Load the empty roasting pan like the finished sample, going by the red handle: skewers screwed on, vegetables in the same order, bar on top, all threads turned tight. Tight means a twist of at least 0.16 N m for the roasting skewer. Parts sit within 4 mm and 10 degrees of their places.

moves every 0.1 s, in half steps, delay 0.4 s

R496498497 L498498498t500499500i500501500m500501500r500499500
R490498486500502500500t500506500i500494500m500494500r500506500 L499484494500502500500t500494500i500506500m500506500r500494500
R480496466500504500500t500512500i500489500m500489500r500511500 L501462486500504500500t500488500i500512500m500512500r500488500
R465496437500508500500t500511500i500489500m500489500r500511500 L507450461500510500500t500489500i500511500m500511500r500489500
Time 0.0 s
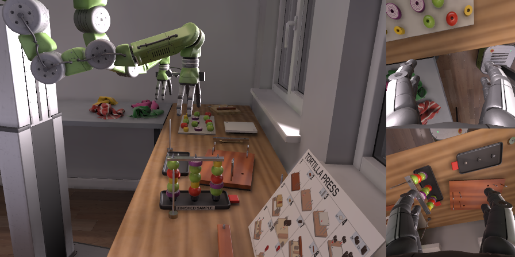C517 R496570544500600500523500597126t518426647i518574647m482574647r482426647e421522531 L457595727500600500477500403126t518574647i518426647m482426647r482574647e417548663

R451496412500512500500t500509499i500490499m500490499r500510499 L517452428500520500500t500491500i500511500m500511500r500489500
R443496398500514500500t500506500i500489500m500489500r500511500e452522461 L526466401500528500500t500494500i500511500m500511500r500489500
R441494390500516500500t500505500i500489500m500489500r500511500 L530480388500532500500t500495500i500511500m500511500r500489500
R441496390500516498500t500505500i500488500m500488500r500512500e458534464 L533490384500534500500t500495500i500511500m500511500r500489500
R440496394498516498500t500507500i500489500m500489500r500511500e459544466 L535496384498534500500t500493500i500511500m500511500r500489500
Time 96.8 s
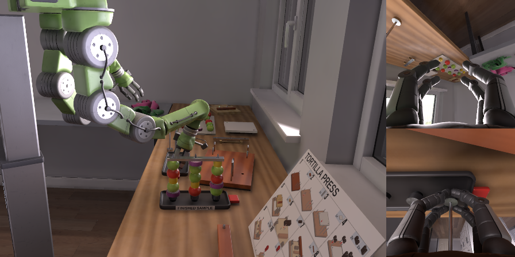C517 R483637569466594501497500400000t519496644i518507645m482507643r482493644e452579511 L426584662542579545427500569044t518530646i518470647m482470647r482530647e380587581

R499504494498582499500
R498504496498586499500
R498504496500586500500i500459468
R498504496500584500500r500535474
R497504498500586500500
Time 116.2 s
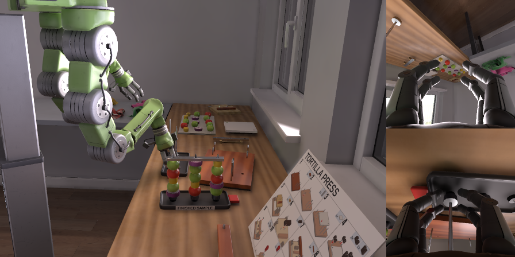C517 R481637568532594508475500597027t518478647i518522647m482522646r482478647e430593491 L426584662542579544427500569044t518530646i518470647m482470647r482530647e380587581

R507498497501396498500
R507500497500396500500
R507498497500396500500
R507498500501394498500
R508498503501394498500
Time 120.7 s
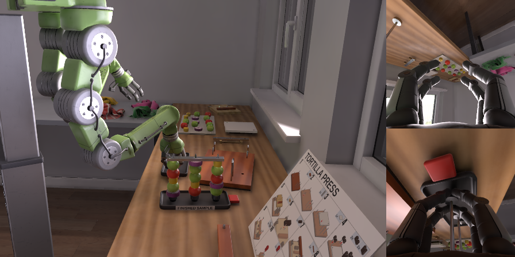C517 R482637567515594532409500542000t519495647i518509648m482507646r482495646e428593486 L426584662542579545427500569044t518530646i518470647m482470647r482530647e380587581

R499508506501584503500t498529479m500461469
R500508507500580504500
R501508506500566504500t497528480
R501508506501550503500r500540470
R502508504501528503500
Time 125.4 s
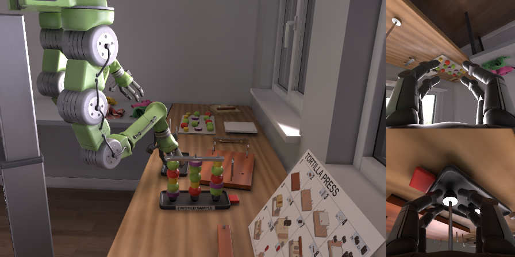C517 R482637568527594522438500578028t518478647i518522647m482522647r482478647e429593487 L427584662542579544427500569044t518530646i518470647m482470647r482530647e380587581

R498500496500502500500t500505500i500495500m500495500r500505500
R498502496t500505500i500495500m500495500r500505500
R499502497500502500500t500505500i500495500m500495500r500505500
Rt500505500i500495500m500495500r500505500
Rt500505500i500495500m500495500r500505500
Rt500505500i500494500m500494500r500505500
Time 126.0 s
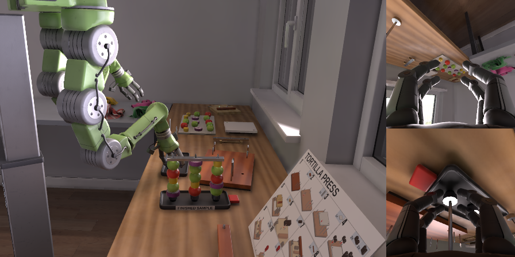C517 R481638568527594522438500578021t518481647i518519647m482519647r482481647e429593487 L426584662542579545427500569044t518530646i518470647m482470647r482530647e380587581

R498498499t500501500i500494500m500494500r500505500
Ri500499500m500497500r500501500
Rt500513494i500482491m500483492r500518492
Rt500524488i500470482m500471483r500531482
Rt500525487i500468480m500470481r500532480
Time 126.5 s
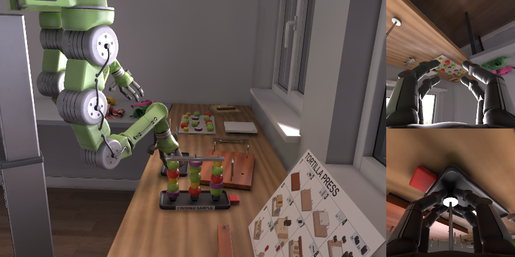C517 R481638568527594521438500578009t518487647i518512648m482512647r482488647e429593487 L426584662542579545427500569044t518530646i518470647m482470647r482530647e380587581

R498500496500502500500t499525485i500467478m500475484r500527483
R498502499500518500500t499525485i500464476m500470479r500531479
R498502499500534500500t498524484i500462472m500467476r500534476
R498502499499526502500t498526483i500461470m500465474r500536474
Rt498527482i500460469m500464473r500537473
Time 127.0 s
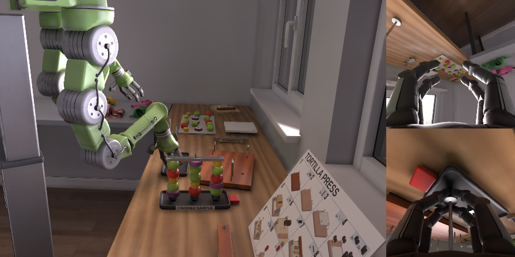C517 R481638568527594521438500579000t520494645i518508645m482505643r482495644e429593487 L426584662542579545427500569044t518530646i518470647m482470647r482530647e380587581

R499502497501502503500
hold
hold
R498504499499512502500
R500504500498526503500
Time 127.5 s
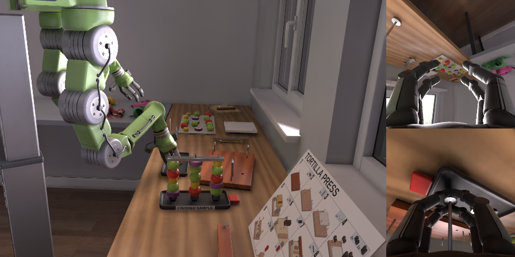C517 R481638568531594517452500588000t520495645i518507645m482504643r482495643e429593489 L426584662542579544427500569044t518530646i518470647m482470647r482530647e380587581

R500504500500530504500
R498504499501528503500
R498504499501518503500
hold
R499504497
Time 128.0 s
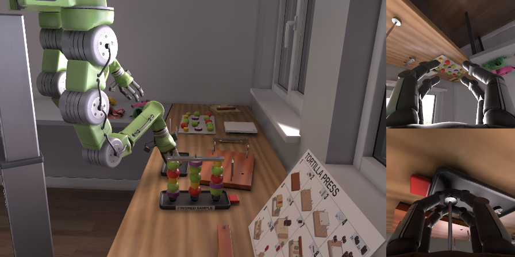C517 R481638568533593512466500594000t520495644i518507645m482504643r482495643e430593491 L426584662542579545427500569044t518530646i518470647m482470647r482530647e380587581

hold
R499504497498502503500
R499504497500512504500
R498504499500524504500
R498504499501530503500
R498504499501528503500
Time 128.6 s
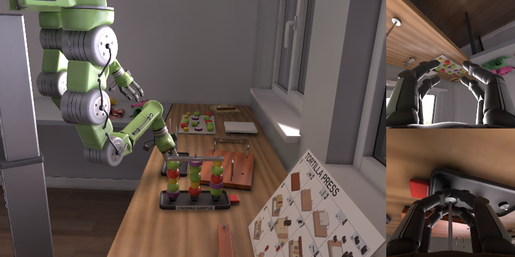C517 R481638568535593510474500596000t520495644i518507645m482504643r482495643e430593492 L426584662542579545427500569044t518530646i518470647m482470647r482530647e380587581

R498504499500518504500
hold
R499504497
hold
R499504497501502503500
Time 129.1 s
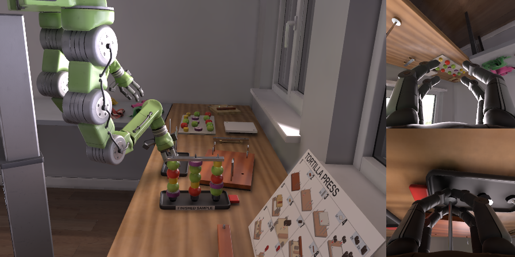C517 R481638568536593502494500600000t520495644i518507645m482504643r482495643e432592496 L426584662542579545427500569044t518530646i518470647m482470647r482530647e380587581

R499504497501512503500
R498504499500524504500
R498504499500530504500
R498504499502528504500
R498504499502518504500
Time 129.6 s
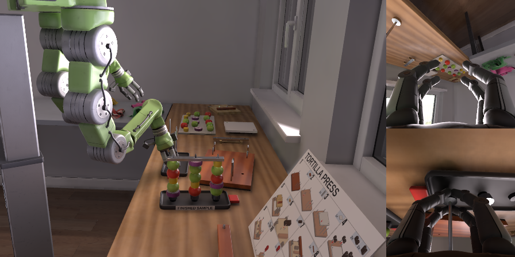C517 R481638568536593500500500600000t520495644i518507645m482504643r482495643e432592497 L426584662542579545427500569044t518530646i518470647m482470647r482530647e380587581

hold
hold
R499504497500512504500
R498504499500526504500
R498504499502530504500
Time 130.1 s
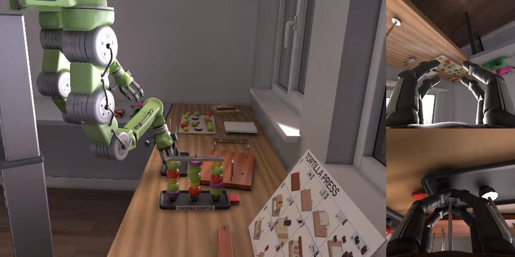C517 R481638568535593494518500598000t520495644i518507645m482504643r482495643e433592501 L426584662542579545427500569044t518530646i518470647m482470647r482530647e380587581

R498504499502530504500
R498504499502520504500
hold
hold
R499504497502518504500
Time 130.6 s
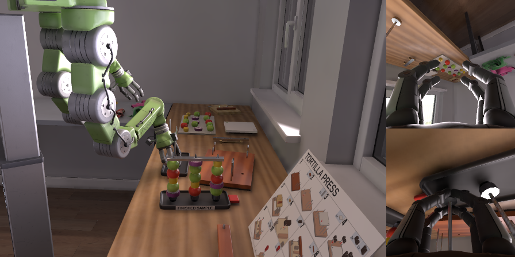C517 R481638568533593486539500592000t520495645i518507645m482504643r482495643e435590505 L426584662542579545427500569044t518530646i518470647m482470647r482530647e380587581

R498504499502534504500
R498504499502526504500
hold
Rt497521485m500464473
Ri500461469
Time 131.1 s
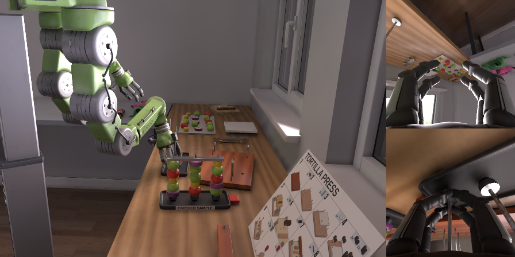C517 R482638568531593482550500587000t521500642i518506645m482504643r482495643e436589508 L426584662542579545427500569044t518530646i518470647m482470647r482530647e380587581

Rt498513492i500469479m500472482r500529482
Rt498499501i500490495m500493497r500508497
R496502495t499489505i500505501m500507503r500493503
Rt499482505i500511501m500513503r500486503
R496504495t499476505i500516501m500515502r500479503
Rt498478503i500514500r500476503
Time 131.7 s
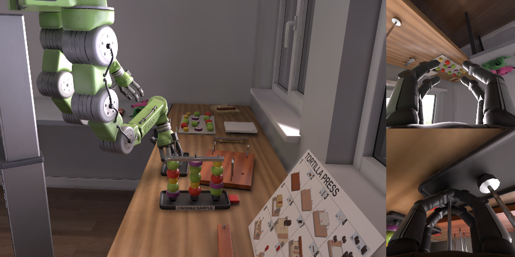C517 R482638569530594481553500585000t521501641i518507646m482504643r482495644e436589509 L426584662542579545427500569044t518530646i518470647m482470647r482530647e380587581

Rt498488501i500507500r500477503
Rt498499500i500502500r500493501
Rt499504499r500504500
Rr500507500
Rt500502500r500506500
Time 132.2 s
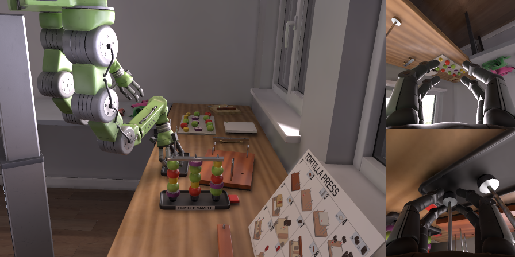C517 R481638568529594482554500584031t519475647i518522647m482520646r482475646e436589508 L426584662542579544427500569044t518530646i518470647m482470647r482530647e380587581

hold
hold
R499496497501492498500
R500496496499484497500
R500498496500478500500
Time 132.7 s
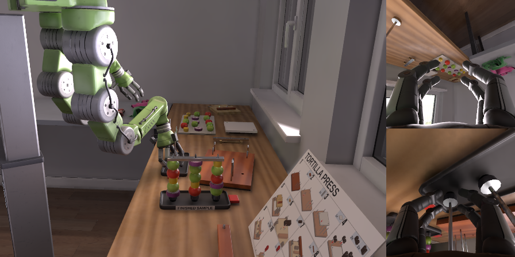C517 R481638568529594482554500584029t518478646i518523647m482521646r482477647e436589508 L426584662542579544427500569044t518530646i518470647m482470647r482530647e380587581

R499500497500476500500
R499498497500484500500
R499498497500494500500
hold
hold
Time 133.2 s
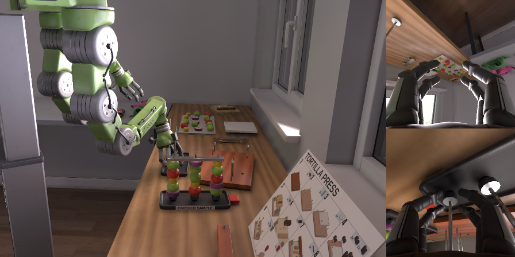C517 R481638568531594486543500590029t518478647i518523647m482522646r482478647e435590505 L426584662542579544427500569044t518530646i518470647m482470647r482530647e380587581

Rt500495500i500505500m500506500r500494500 L486498477
Rt500492500i500507500m500508500r500492500 L473498453500502500500
Rm500507500 L479500428499506502500
R498494496i500504500 L501500411496508502500
R499474497 L536500407496512502500
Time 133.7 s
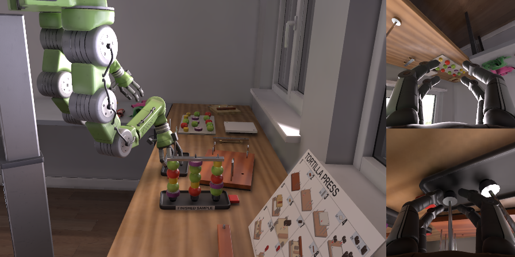C517 R482638568532594487538500592031t518477647i518523647m482523646r482477647e435590505 L425584661542579545427500569044t518530646i518470647m482470647r482530647e380587580

R501448498 L568502408495516504500
R501418498 L581504407495516504500
R500394500 L580502404495516504500
R499382497 L575502398495514504500
R504378490498498499500 L568500394496514502500
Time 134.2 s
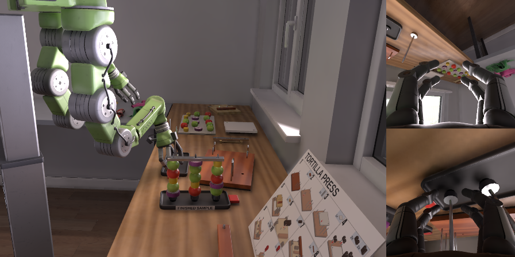C517 R481634568532594487538500592044t518470647i518530647m482529646r482470647e435589505 L428585641544581540433500574044t518530646i518470647m482470647r482530647e375587567

R516382474498490496500 L559500389496512502500
R529392457495482492500 L554500385496510502500
R545416434496474488500 L546500380497508501500
R559440416496466483500e489498442 L534500377497508501500e501500503
R565464406495462481500 L520500376
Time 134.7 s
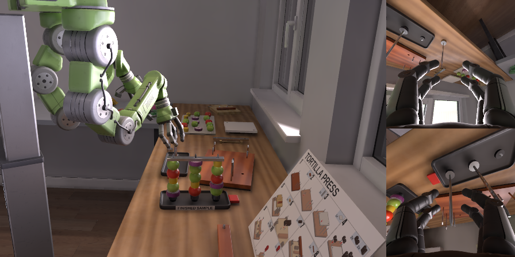C517 R482605567533594488536499593044t518470647i518530647m482530646r482470647e436575508 L448586615545584532443499582044t518530646i518470647m482470647r482530647e373586567

R567480403495462481500 L513498376
R568488401498462480500 L516500383e517484499
R568490401500462481500 L521500393e529484492
R568490401501468484500 L521500417e531488488
R569492399501474484500e475518475 L517498442
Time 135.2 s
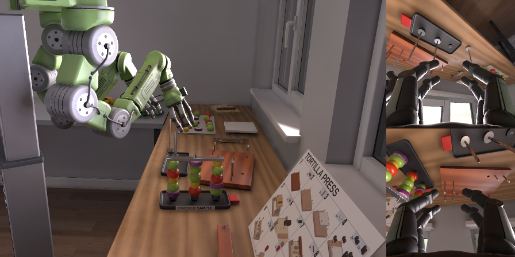C517 R499587544548588498504499600044t518470647i518530647m482530646r482470647e433575493 L458586579545585529447499585044t518530646i518470647m482470647r482530647e374585568

R569492399500480488500 L511498471
R566494400501486491500
R569496399501492494500
R571498400
R569500404498500499500
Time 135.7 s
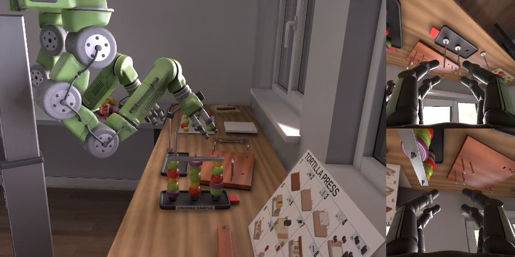C517 R516585521557581514477500597044t518470647i518530647m482530646r482470647e427582484 L463586560545585528447499585044t518530646i518470647m482470647r482530647e380582566

R562500411
R548500431
R532498452
R514496478
R501496494
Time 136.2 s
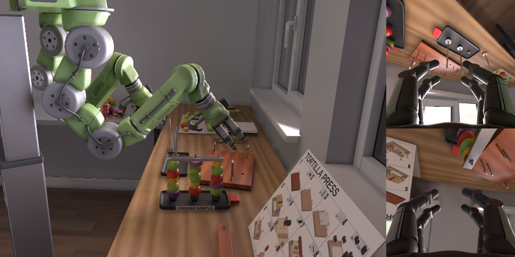C517 R535584494559579518471500596044t518470647i518530647m482530646r482470647e439582483 L463586560545585528447500585044t518530646i518470647m482470647r482530647e380582566

hold
hold
hold
hold
R496500502
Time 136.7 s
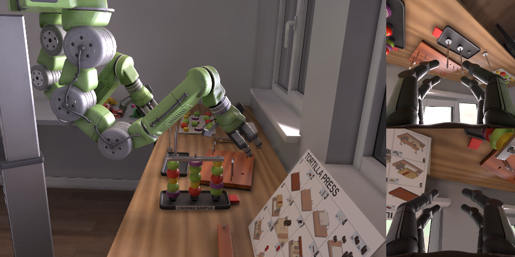C517 R542584485559579518472500596044t518470647i518530647m482530646r482470647e444581482 L463586559545585528447500585044t518530646i518470647m482470647r482530647e380582566

hold
R496498502
hold
hold
hold
B500502499
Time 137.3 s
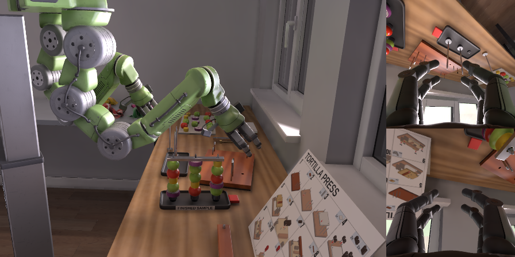C517 R541584486559579517472500596044t518470647i518530647m482530646r482470647e443581482 L463586559545585528447500585044t518530646i518470647m482470647r482530647e380582566

B501507495
B503515490
B504524485
B505532480
B507539475
B509545470
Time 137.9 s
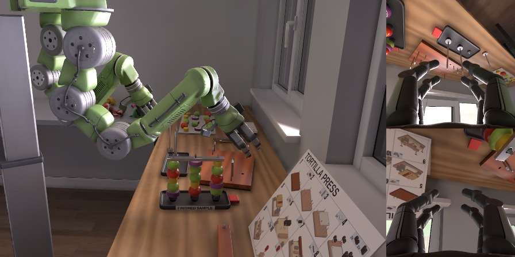C517 R540584485559579517473500596044t518470647i518530647m482530646r482470647e442581484 L463586560545585527449500586044t518530646i518470647m482470647r482530647e380582568

B510550466
B511555463
B512560460
B513563458
B513566456
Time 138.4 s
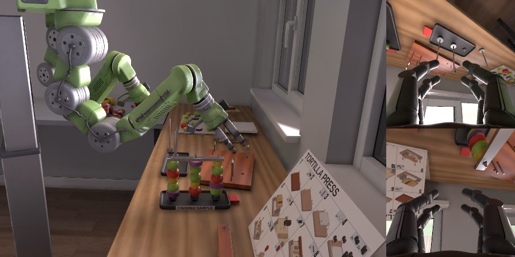C517 R527584492561579510484500599044t518470647i518530647m482530646r482470647e431581499 L459586576548585522459500591044t518530646i518470647m482470647r482530647e378582590

B513568455
B514568455
B514567455
B513566456
B513564458
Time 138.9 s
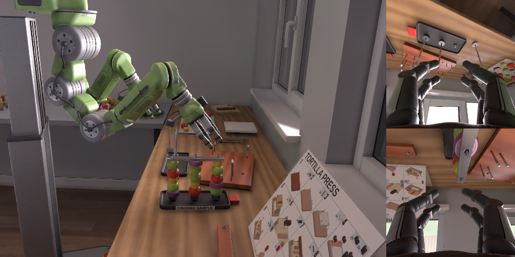C517 R512584502562579501499500600044t518470647i518530647m482530646r482470647e416581525 L457586595551585515472500596044t518530646i518470647m482470647r482530647e379582623

B512560460
B511556462
B510552466
B509546470
B507539474
